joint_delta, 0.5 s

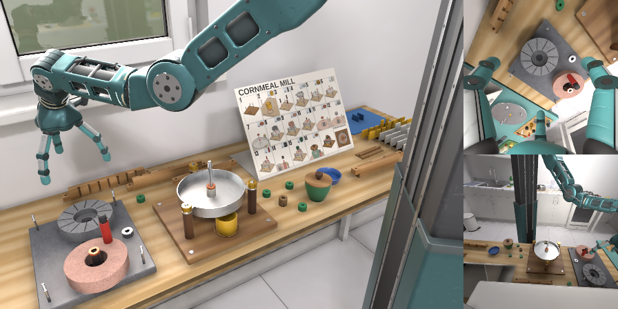R joints 7 44 53 -22 -64 -146, 656 -112 198, -1 0 -100, -78 62 1, 145, tips 0 -81 152, 70 41 152, -70 41 153. Torso joints 819. Base. Camera 140 552 633, 16 -85 -50, -98 -18 -2

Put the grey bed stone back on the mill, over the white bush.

R500497483502532498501t500499500i500500500m499500500 B500500500
